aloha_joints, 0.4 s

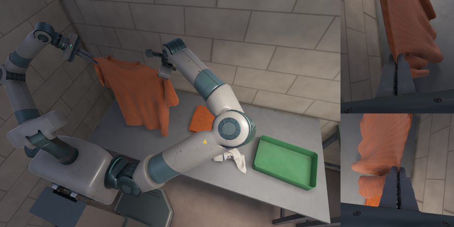R joints 149 49 -119 109 -51 62 -43, 559 -182 736, 35 45 -82, 92 0 40, 3. L joints 117 53 -74 108 113 -85 -33, 561 200 737, 35 -45 -82, -92 0 -39, 3. Torso joints 924. Base. Camera -42 -505 1342, 52 27 -81, 33 -94 -10
[2.040, 0.931, -1.292, 1.884, 1.968, -1.475, -0.568, 0.02, 2.596, 0.862, -2.071, 1.902, -0.892, 1.081, -0.752, 0.02, 0.924, 0.000, 0.000, 0.000]

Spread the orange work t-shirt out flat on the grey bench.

[2.038, 0.941, -1.288, 1.879, 1.971, -1.480, -0.580, 0.00, 2.598, 0.873, -2.070, 1.900, -0.893, 1.091, -0.760, 0.00, 0.924, 0.000, 0.000, 0.000]
